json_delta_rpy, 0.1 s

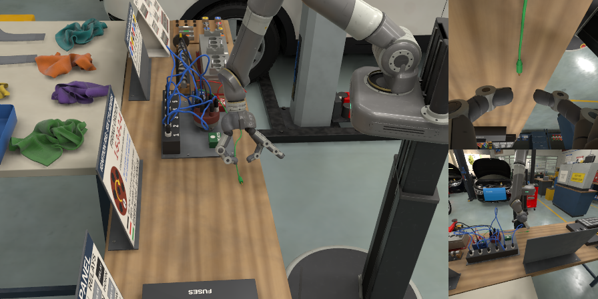R 478 92 72, -20 37 -91, -93 -35 6, 28, tips 0 -27 158, 30 125 157, 0 25 160, -30 125 157. Base. Camera 338 1501 1171, 11 -79 -60, -99 -17 3

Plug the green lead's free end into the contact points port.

{"arm": {"position": {"x": 0.1, "y": 1.3, "z": -0.7}, "rotation": {"roll": 0.4, "pitch": -0.1, "yaw": -0.3}}}
